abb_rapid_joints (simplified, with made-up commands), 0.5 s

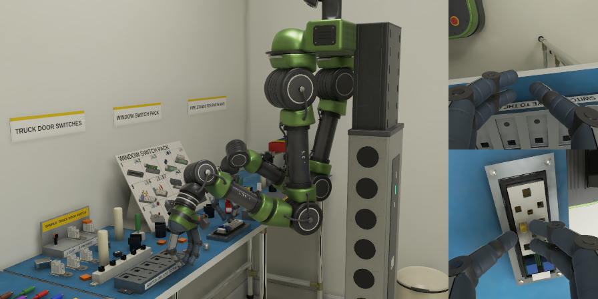R joints -54 7 114 -32 -102 -135, 364 85 47, -9 -5 -99, -99 8 9, 12, tips 0 -15 145, 12 14 146, -12 14 146. L joints 48 -11 134 -19 -86 -155, 276 494 47, 0 0 -100, 21 98 0, 13, tips 0 15 145, 12 -14 147, -12 -15 147. Torso joints 542. Base. Camera -423 1545 545, 47 -87 -16, -88 -48 -1
T_ROB_R: MoveAbsJ [-54.2,7.4,114.0,-31.8,-101.8,-134.8], v10, fine, tool0;
T_ROB_R: g_MoveTo 12.3;
T_ROB_R: Set_thumb [0.0,-15.2,145.3];
T_ROB_R: Set_index [11.5,14.5,146.4];
T_ROB_R: Set_middle [-11.5,13.8,146.1];
T_ROB_L: MoveAbsJ [48.3,-11.5,133.6,-18.8,-86.5,-155.1], v10, fine, tool0;
T_ROB_L: g_MoveTo 12.8;
T_ROB_L: Set_thumb [0.0,15.4,145.3];
T_ROB_L: Set_index [11.5,-14.3,146.6];
T_ROB_L: Set_middle [-11.5,-14.7,146.6];
Set_torso [542.1];
Set_base [0.0,0.0,0.0];

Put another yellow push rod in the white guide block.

T_ROB_R: MoveAbsJ [-49.7,18.0,102.9,-27.4,-96.6,-142.9], v150, fine, tool0;
T_ROB_R: g_MoveTo 12.7;
T_ROB_R: Set_thumb [0.0,-15.3,145.3];
T_ROB_R: Set_index [11.5,14.7,146.3];
T_ROB_R: Set_middle [-11.5,14.4,146.3];
T_ROB_L: g_MoveTo 12.3;
T_ROB_L: Set_thumb [0.0,14.9,145.5];
T_ROB_L: Set_index [11.5,-14.2,146.7];
T_ROB_L: Set_middle [-11.5,-14.6,146.7];
Set_base [0.0,0.1,0.0];
